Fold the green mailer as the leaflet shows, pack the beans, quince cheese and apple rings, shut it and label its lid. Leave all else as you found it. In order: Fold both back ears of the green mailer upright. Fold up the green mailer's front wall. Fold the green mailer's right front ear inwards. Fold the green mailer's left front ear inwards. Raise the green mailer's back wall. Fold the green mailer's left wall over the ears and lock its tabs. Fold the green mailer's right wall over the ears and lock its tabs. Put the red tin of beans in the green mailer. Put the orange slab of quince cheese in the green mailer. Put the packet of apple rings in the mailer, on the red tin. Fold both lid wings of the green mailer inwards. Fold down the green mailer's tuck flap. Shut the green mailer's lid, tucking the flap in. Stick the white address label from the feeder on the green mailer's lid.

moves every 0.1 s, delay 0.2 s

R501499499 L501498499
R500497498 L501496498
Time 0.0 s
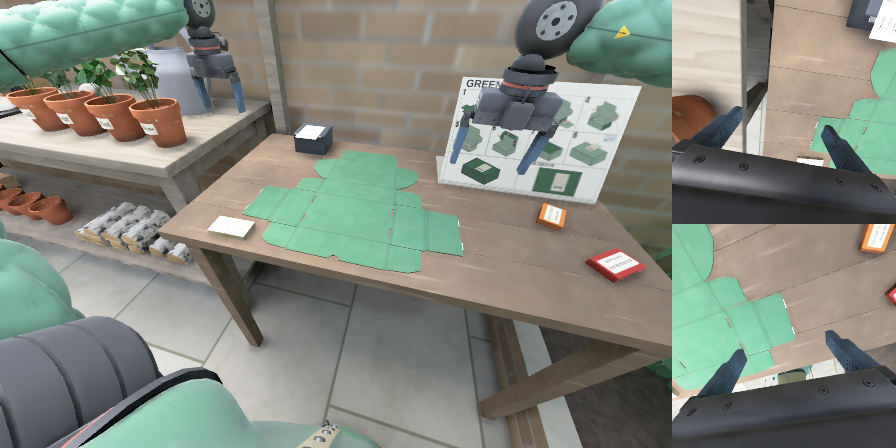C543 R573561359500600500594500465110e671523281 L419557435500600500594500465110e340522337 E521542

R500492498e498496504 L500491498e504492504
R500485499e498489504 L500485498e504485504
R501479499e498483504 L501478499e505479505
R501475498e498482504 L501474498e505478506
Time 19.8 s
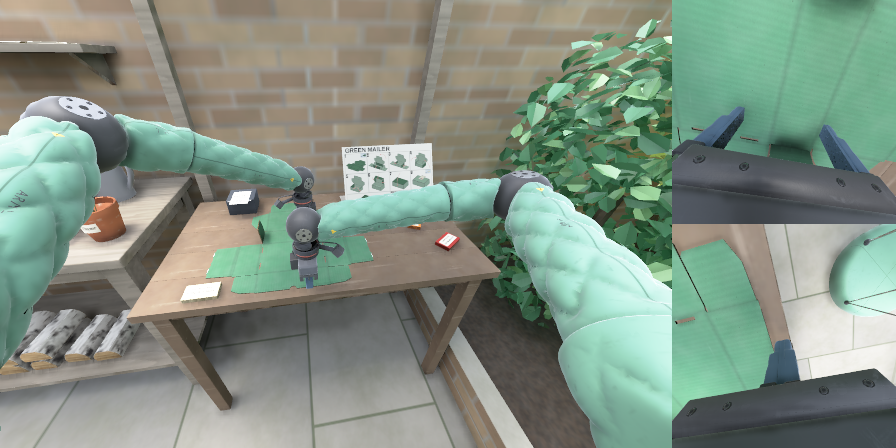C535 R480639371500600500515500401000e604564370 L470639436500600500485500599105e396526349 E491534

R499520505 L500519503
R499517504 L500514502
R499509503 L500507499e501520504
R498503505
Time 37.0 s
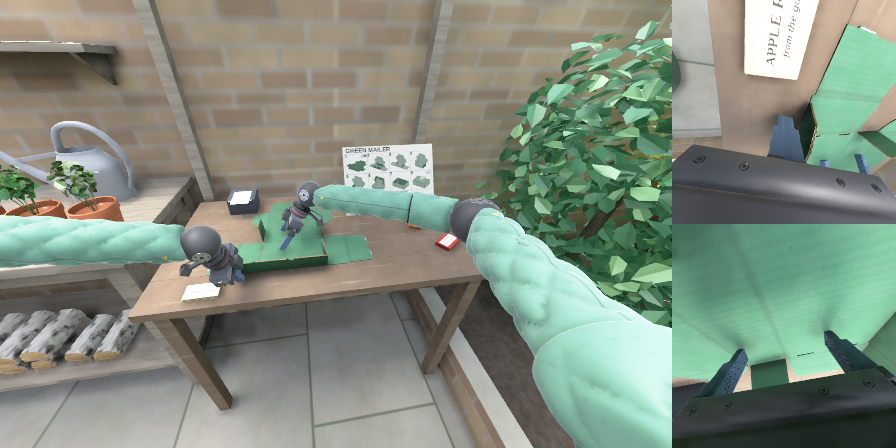C535 R448644431446584491515499401107e587583373 L425643382511593534486468594000e325540296 E491534

R501517498 L502493510499502495500
L508492510497502494522
L516493510495502492500
L521494510493502492500
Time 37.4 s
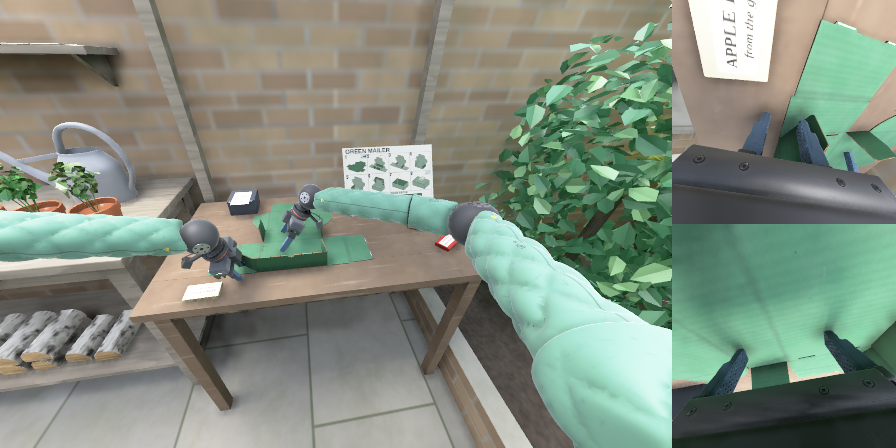C535 R447645432445583492515500401107e587585374 L423642390516593534486468594038e325540297 E491534

L524496509493501495500
L527497509495500498486e519500527
L529498508496500499500e520497527
L530496505497500499468e520497525
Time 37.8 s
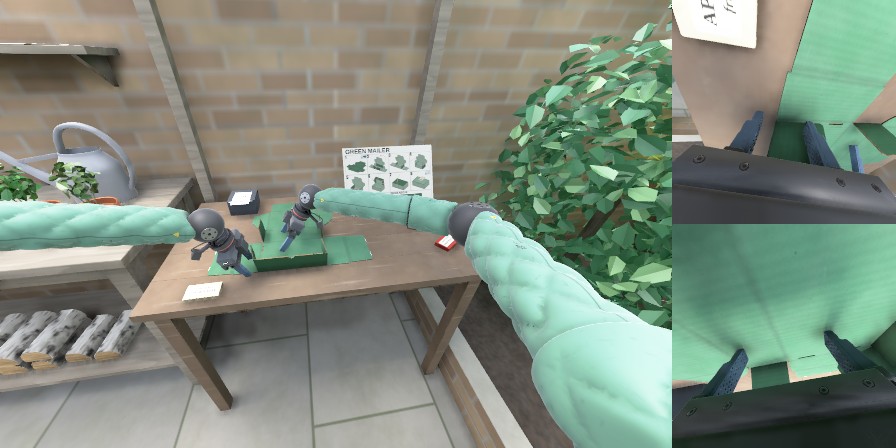C535 R447645433445583492515500401107e587585374 L429640393525593526486477596056e329541303 E491534

L528494498
L522492492500500500467
L514493493
L507494498
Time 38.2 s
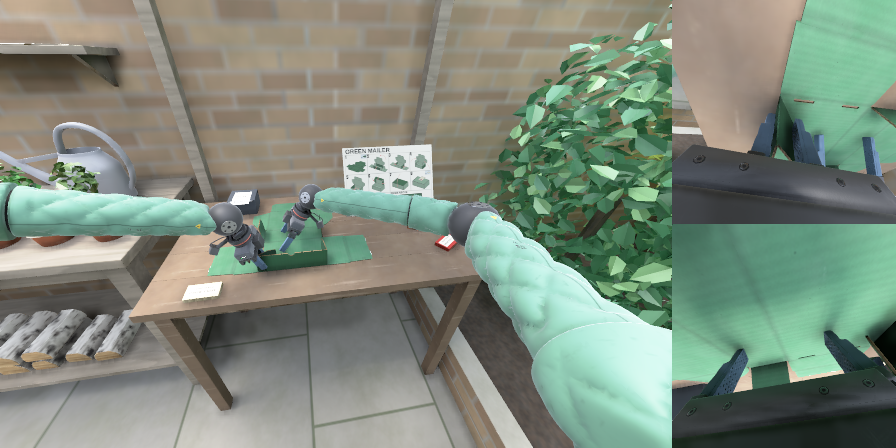C535 R447645433445583492515500401107e587585374 L442639395526594521485483597024e336539312 E491534

hold
R499517497501502499500 L504495499500502500526
hold
hold
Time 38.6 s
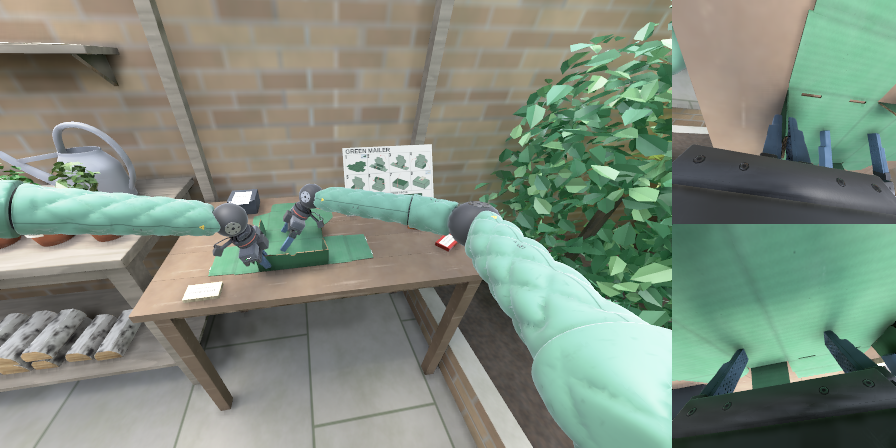C535 R448645432446583491516500401107e587585374 L444639394526594521484483597007e337538313 E491534

hold
L500499499
hold
L500496499
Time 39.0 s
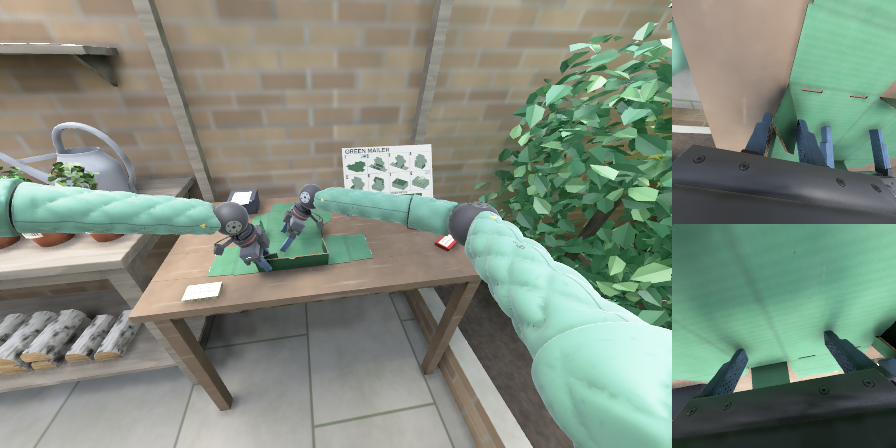C535 R447645432445583491516500401107e586585374 L445638394526594521486483597033e337538313 E491534

L500482497
L500466496
L500459498e499484494
R499515497 L498460504500502500500e501484496
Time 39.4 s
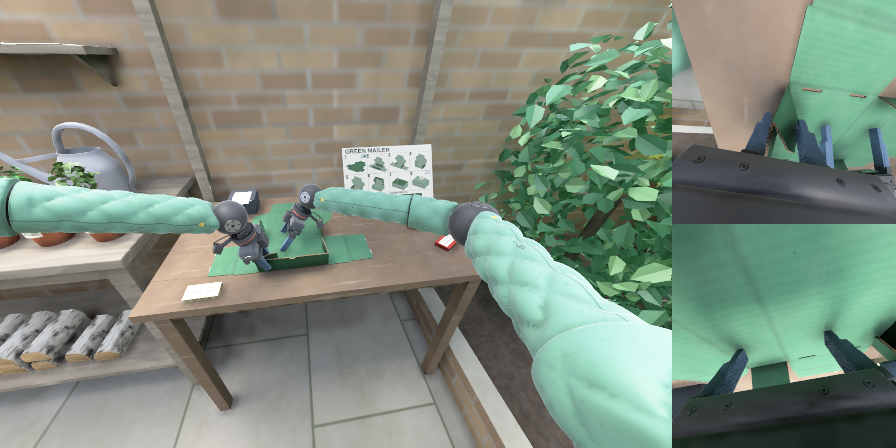C535 R448645432445583491516500401107e587585374 L445635393526594521486483597033e336537312 E491534

R499503497 L491471517498513503500e502504504
R499490497 L481482528496525506500e506519513
R499486491500502502500 L475490536494533508500
R500486482500501506500 L475489538495536509500
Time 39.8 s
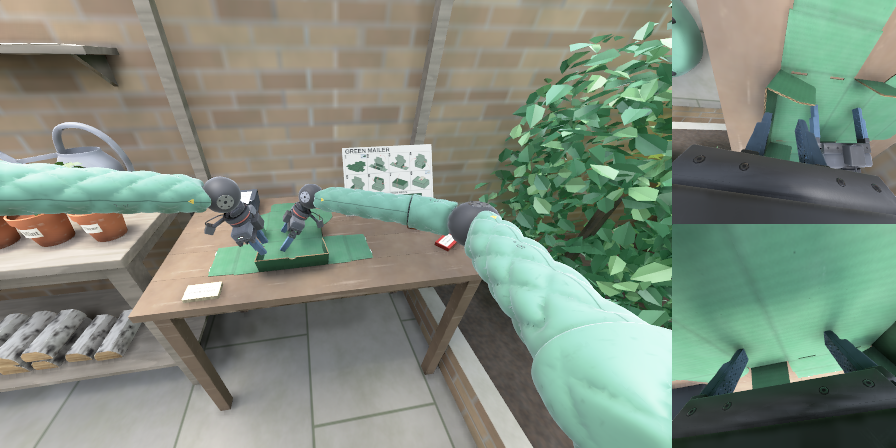C535 R447645432446583491516500401107e586585374 L443620396526595518493483598033e335532309 E491534

R502492474499500509500 L480490540497538509500
R502495472499500510500 L486494543499539508500
R502499474498500510500 L490500545500539507500e539511540
R500499475498500510500 L492504549501539507500e542510539
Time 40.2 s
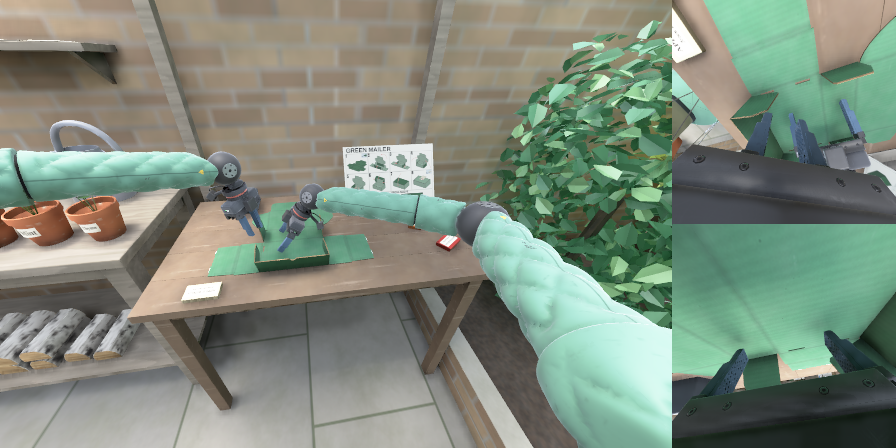C535 R447641425440580491515500401107e593585371 L433616411519598499543492590033e342536316 E491534

R500502482499500507500 L493507549502539506500e544513539
R500505491 L495508548503539506500e545517538
R500508497 L496515539502535504500e541520533
R500509499 L498523526499527502500
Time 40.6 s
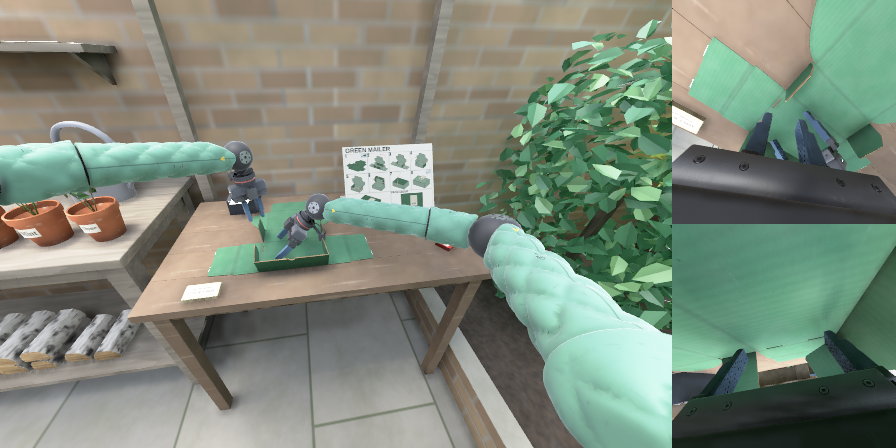C535 R447641416431571490514500401107e600591367 L429617430508599492584497554033e356538330 E491534

R500511499 L498521513499517501500
R500514499 L500509504
R501517499 L500501500
hold
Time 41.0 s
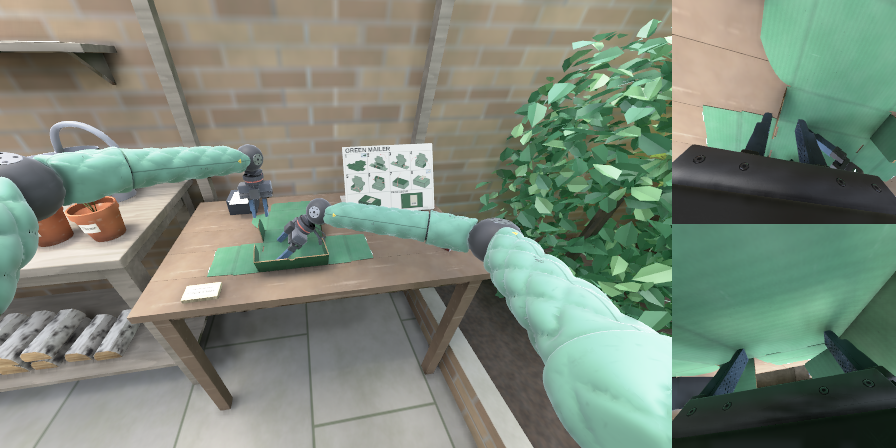C535 R447644415430570490515500401107e600594367 L428625443502599489599500516033e367544338 E491534

hold
hold
hold
hold
